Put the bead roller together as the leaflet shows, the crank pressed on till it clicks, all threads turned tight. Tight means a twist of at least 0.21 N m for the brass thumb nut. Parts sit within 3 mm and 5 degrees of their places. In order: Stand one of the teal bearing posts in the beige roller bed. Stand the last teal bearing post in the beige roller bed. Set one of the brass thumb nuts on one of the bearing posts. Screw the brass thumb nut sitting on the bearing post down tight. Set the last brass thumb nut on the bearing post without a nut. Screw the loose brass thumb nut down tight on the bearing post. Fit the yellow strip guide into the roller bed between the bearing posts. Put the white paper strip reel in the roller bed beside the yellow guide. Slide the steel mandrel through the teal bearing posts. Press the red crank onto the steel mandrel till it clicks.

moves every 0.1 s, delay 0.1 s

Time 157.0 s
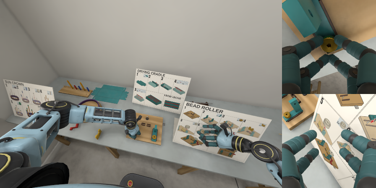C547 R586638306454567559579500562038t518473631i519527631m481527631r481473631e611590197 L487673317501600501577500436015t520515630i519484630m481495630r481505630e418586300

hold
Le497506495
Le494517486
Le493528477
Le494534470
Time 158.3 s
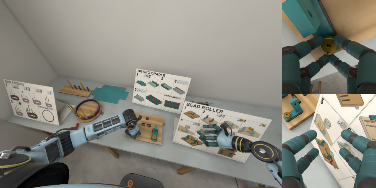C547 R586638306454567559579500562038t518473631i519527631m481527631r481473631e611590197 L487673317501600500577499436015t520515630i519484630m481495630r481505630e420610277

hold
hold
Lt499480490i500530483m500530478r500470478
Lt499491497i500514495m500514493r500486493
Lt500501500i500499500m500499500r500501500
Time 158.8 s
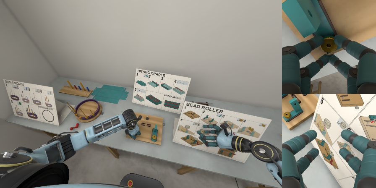C547 R586638306454567559579500562038t518473631i519527631m481527631r481473631e611590197 L487673317501600501577500436015t521515630i519483630m481495630r481505630e420611276

Lt499503500i500497500m500497500r500503500
L494500494t499504500i500496500m500496500r500505500
Lt499511500i500490500m500481500r500519500
Lt499513500i500487500
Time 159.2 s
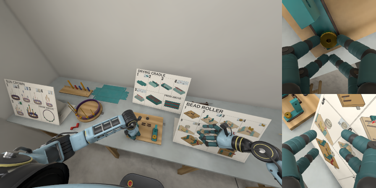C547 R586638307454567559579500562038t518473631i519527631m481527631r481473631e613591199 L486673316500600500576500435025t520520630i519478630m481491630r481509630e421611277

Lt498511500i500492500m500484500r500516500
Lt499501500i500500501m500492500r500508500
Lt499496500
hold
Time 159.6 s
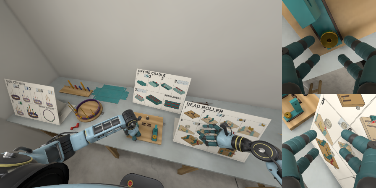C547 R586638307454567559579500562038t518473631i519527631m481527631r481473631e612591198 L486673317500600500576500436044t519530630i519470631m481474631r481526631e421611277

Li500502500
Lm500499500
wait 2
L499498499t500500501
L499497499
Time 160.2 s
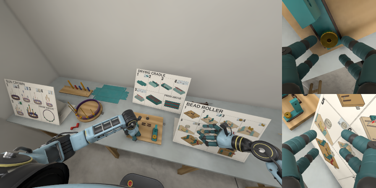C547 R586638307454567559579500562038t518473631i519527631m481527631r481473631e612591199 L486673317500600500577500436037t519527630i519473631m481473631r481526631e421611277

L500490501
L502483504501499499500
L503483505
L502488503
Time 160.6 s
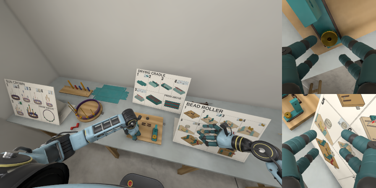C547 R586638307454567559579500562038t518473631i519527631m481527631r481473631e613591199 L487670318501600501577500436038t519527631i519473631m481473631r481526631e421610278

hold
hold
hold
hold
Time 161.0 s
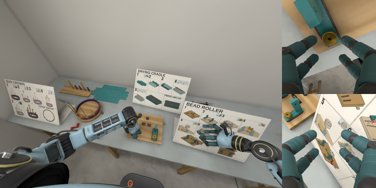C547 R586638307454567559579500562038t518473631i519527631m481527631r481473631e613591199 L487668318501600501577500436038t519527631i519473631m481473631r481526631e421610279

L482494500504496497500t500495500i500505500m500505500r500496500
L465489501508493494500
L450487502512490492500t500498500i500501500m500501500r500499500e444482472
L444488501514488490500t500494498i500509498m500508498r500492498
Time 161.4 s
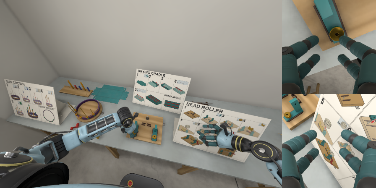C547 R586638307454567559579500562038t518473631i519527631m481527631r481473631e612591198 L479665319506600508581500441030t519523631i519477631m481477631r481524631e411607274

L444490501515487490500t500499500i500501500m500501500r500499500
L446491501516487490500
L449493501517487491500
L450493501517487492500t500501500
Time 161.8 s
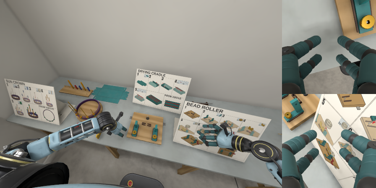C547 R587638307454567559579500562038t518473631i519527631m481527631r481473631e613591199 L462662320514595527589500454027t519522631i519479631m481478631r481522631e392595263

L451494501518487493500
L456494500517489492500e472458472
L463495500516491493500e492495440
L462496500514491495500e512523413
